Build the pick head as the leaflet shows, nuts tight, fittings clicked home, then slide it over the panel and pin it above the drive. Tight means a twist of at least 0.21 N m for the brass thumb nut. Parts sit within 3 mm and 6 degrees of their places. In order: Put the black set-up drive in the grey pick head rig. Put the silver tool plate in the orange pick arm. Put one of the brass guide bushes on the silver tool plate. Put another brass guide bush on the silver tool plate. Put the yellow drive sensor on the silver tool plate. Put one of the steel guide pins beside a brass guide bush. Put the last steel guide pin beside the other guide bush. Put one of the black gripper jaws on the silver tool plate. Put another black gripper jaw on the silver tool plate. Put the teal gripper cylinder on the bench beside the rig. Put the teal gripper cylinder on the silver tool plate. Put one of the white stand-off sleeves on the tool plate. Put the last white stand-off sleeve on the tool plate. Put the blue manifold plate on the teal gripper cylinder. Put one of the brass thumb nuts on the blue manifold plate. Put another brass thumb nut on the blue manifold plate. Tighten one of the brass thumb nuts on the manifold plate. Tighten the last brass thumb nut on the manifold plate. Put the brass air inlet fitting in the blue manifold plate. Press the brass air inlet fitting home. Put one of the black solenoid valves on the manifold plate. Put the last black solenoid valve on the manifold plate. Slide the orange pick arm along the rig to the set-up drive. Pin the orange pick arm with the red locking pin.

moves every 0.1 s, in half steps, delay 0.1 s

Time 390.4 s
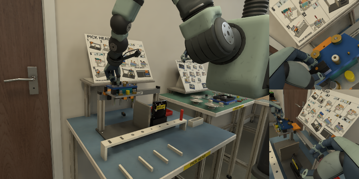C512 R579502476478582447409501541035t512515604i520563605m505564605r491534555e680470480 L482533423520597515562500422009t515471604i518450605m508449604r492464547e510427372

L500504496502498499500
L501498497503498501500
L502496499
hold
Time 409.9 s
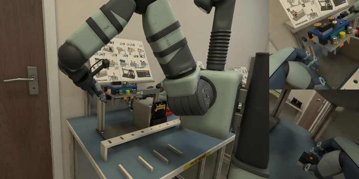C512 R503587512466586462410459488012t513527604i520552605m505551605r491536547e603522516 L473544396554582521537500407023t512479604i519442605m505442605r492466555e504464352

R577480520511518510500
R577478517512516509500
R580478514514512508500
R584476513513508506500
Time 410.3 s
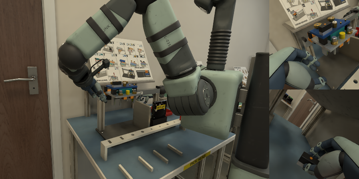C512 R516584516456585472412453495012t513527604i520552605m505551605r491536547e618520515 L473544396554582521537500407023t512479604i519442605m505442605r492466555e504465352

R586462508
R587446502
R580430490
R572418481498498501500
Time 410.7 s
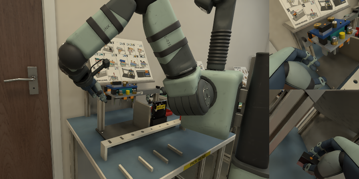C512 R534576519452586480413451496012t513527604i520552605m505551605r491536547e641524508 L474544396554582521537500407023t512479604i519442605m505442605r492466555e504465352

R560406472
R553402467499498498500
R541400460
R531398454e507494496
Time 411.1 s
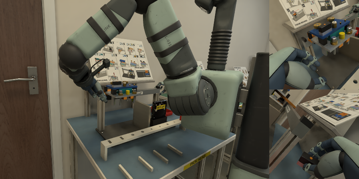C512 R548556513452585479414450496012t513527604i520552605m505551605r491536547e654543498 L474544396554582521537500407023t512479604i519442605m505442605r492466555e504465352

R521396448e504476502
R512400442e498470508
R502402436e492460514
R496404433e489448518
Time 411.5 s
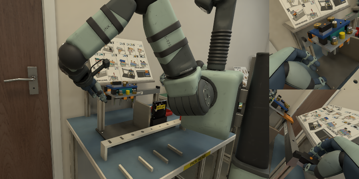C512 R552535502453585479413451496012t513527604i520552605m505551605r491536547e653537500 L474544396554582521537500407023t512479604i519442605m505442605r492466555e504465352

R488410428e486440520
R479414424
R471418422498504501500
R464424419497508499500t500516494i499492497m500494498
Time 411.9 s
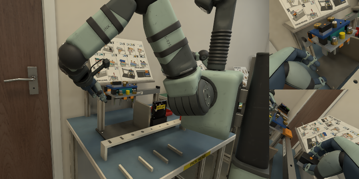C512 R550519489453586479413451496012t513527604i520552605m505551605r491536547e651528502 L474543396554582521537500407023t512479604i519442605m505442605r492466555e504465352

R458432416495516496500e452400514
R451440413493524495500
R444452412492532493500
R437458412490538492500e404354470
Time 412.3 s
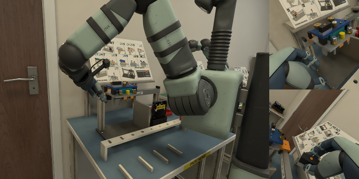C512 R541506472453587482412454507011t511527604i520551605m505551605r491536547e641507505 L474544396554582521537500407023t512479604i519442605m505442605r492466555e504465352

R430472411488542491500e387352445
R424484413488546491500t503516495m500493497e382356416
R422500418486548492500e381372391
R420516422484550493500e386396372
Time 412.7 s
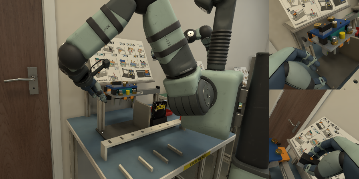C512 R524500453455589490417462540012t511527604i520551605m505551605r491536547e613470488 L473544396554582521537500407023t512479604i519442605m505442605r492466555e504465352

R421536432484550496500e387424367
R423552443484550496500
R432570454485544497500e397478382
R442582464487538498500e412496396
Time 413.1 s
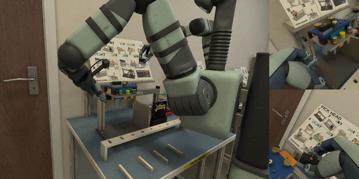C512 R509507440456590495433471568012t512527604i520551605m506551605r491536547e596459467 L473544396554582521537500407023t512479604i519442605m505442605r492466555e504465352

R460580479491524501500e429508430
R478570490
R494554497
R500536500t504516494
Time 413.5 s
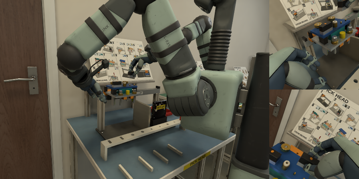C512 R499523435456590498447476581012t512527604i520551605m506551605r491536547e580460452 L473544396554582521537500407023t512479604i519442605m505442605r492466555e504465352

R502516499500500500500
R503504498
hold
hold
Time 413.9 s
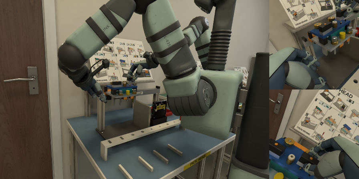C512 R499528435456590497447476581012t513527604i520551605m506551605r491536547e577461451 L473544396554582521537500407023t512479604i519442605m505442605r492466555e504465352

hold
hold
R504498502
hold
hold
R503500501
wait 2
R504500500500502500500
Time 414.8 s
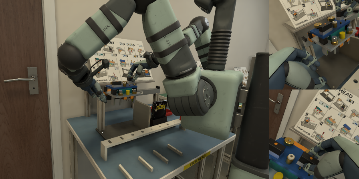C512 R499528435456590497447476581012t513527604i520551605m506551605r491536547e577461451 L473544396554582521537500407023t512479604i519442605m505442605r492466555e504465352

R507502500501504497500
R507504500501504495500
R507506500501504495500
R507506500501504497500
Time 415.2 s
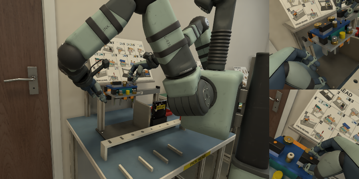C512 R500529436458591499448477582012t513527604i520551605m506551605r491536547e577461450 L473544396554582521537500407023t512479604i519442605m505442605r492466555e504465352

R505504501
R504504500
R503504501
R503504501
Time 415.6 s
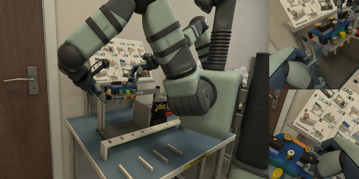C512 R500530436459591500449477583012t513527604i520551605m506551605r491536547e576461449 L473544396554582521537500407023t512479604i519442605m505442605r492466555e504465352

hold
R503502501
R503504501
R503506501
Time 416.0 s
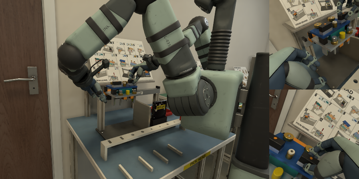C512 R500531436459591500449477583012t513527604i520551605m506551605r491536547e576462449 L473544396554582521537500407023t512479604i519442605m505442605r492466555e504465352

R504506500
R504504500
hold
R503498501
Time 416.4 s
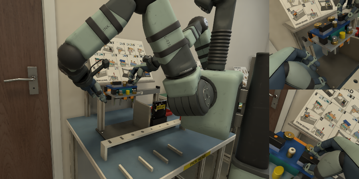C512 R500532436459591500449477583011t514527604i520551605m506551605r491536547e575462449 L473544396554582521537500407023t512479604i519442605m505442605r492466555e504465352

hold
hold
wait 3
R502502499t502526489i498487495m499488495
R502504499499500498500t505537478i496481491m498482490
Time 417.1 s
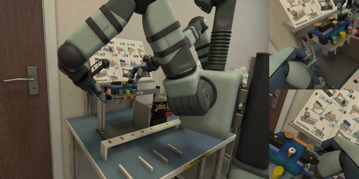C512 R500532436459591500449477583011t514527604i520551605m506551605r491536547e575462449 L473544396554582521537500407023t512479604i519442605m505442605r492466555e504465352

R503510498498500497500t505538477i496480491m498481490
R502516496500500496500t506538477i498479490m498480489
R501522497499500494500m497480489
R500526496497498495500t504537478
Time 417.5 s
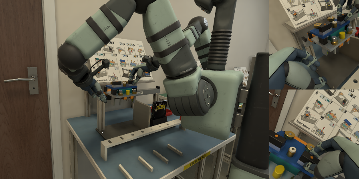C512 R500532436460592500449478583010t514529603i520551605m506551605r491536547e575462449 L473544396554582521537500407023t512479604i519442605m505442605r492466555e504465352

R500530496496498493500t505537477i497479491
R500532496
R500530496
hold
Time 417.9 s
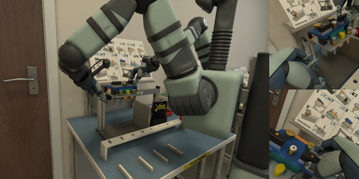C512 R501533435461592498449480583009t515530603i521552605m506552605r491536547e574462450 L474544396553582521537500407023t512479604i519442605m505442605r492466555e504465352

R498520497501498497500
R499510498502498499500
R500502500503500501500
R500496500501500502500
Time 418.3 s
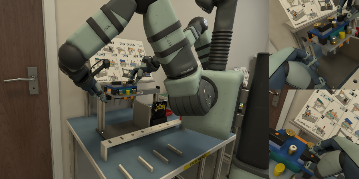C512 R501533435461592499449479583009t515530603i522552605m506552605r491536547e575462449 L474544396554582521537500407023t512479604i519442605m505442605r492466555e504465352

R500494500502500503500
R501494502
R500494500
hold
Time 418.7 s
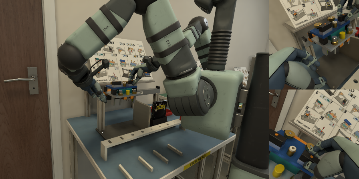C512 R501533436460592500449478583009t515530603i522552605m506552605r491536547e575462449 L473544396554582521537500407023t512479604i519442605m505442605r492466555e504465352

hold
R503498501500500500500
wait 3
R503498501500500500500
hold
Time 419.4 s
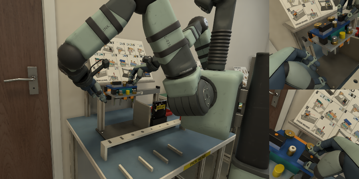C512 R501533436460592500449478583009t515530603i522552605m506552605r491536547e575462449 L473544396554582521537500407023t512479604i519442605m505442605r492466555e504465352

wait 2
Rt503528486i496485494m498485493
Rt500509497i499496499m499495498
Rt500499500i500501500m501500500
Rm501501500
Ri500501500
Rt500500499m500501500
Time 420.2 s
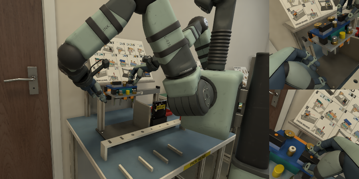C512 R501532436460592500449478583014t515527604i522554606m507554606r491536547e575462449 L473544396554582521537500407023t512479604i519442605m505442605r492466555e504465352

Rt500498499i500503499m500503499
Rt499493500i500507499m499507499r500499503
Rt499491501i499507500r500499504
Rt499494501i498504500m499504500r500499504
R504496500r500499505
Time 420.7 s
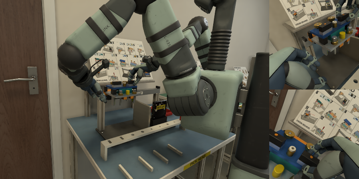C512 R501533436460592500449478583027t514520604i521560605m506560605r491535550e575462449 L473544396554582521537500407023t512479604i519442605m505442605r492466555e504465352

R512478500501500502500i499499500r500499504
R516462500502498503500t499500500r500499503
R514458501501492502500r500500502
R505466501501484497500
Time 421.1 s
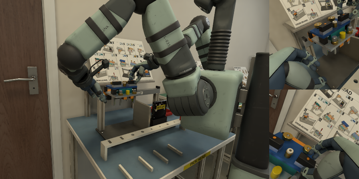C512 R502529436460591500449477583029t513519604i520560605m506560605r491534554e579460449 L473544396554582521537500407023t512479604i519442605m505442605r492466555e504465352

R489476502502470492500
R471486503505456488500
R459492505506448487500
R453496507505446488500
